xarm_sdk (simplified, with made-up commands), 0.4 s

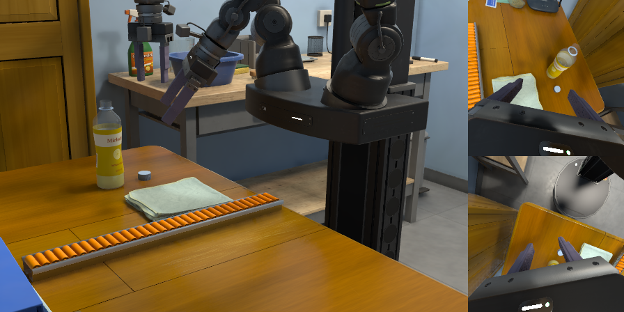R 423 -250 234, -1 0 -100, -55 83 0, 60. L 511 -13 205, 46 -37 -81, -46 -88 14, 110. Camera 1151 1152 506, -55 -78 -30, -82 58 0
right.set_servo_cartesian([423.5, -250.2, 234.5, 179.8, -0.4, -146.4])
right.set_gripper_position(461)
left.set_servo_cartesian([511.2, -12.5, 204.9, 170.3, -34.8, -21.9])
left.set_gripper_position(850)

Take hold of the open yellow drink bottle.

right.set_servo_cartesian([439.4, -214.3, 171.3, 179.9, -0.2, -132.2])
left.set_servo_cartesian([532.6, -35.9, 169.3, 170.6, -50.0, -31.6])
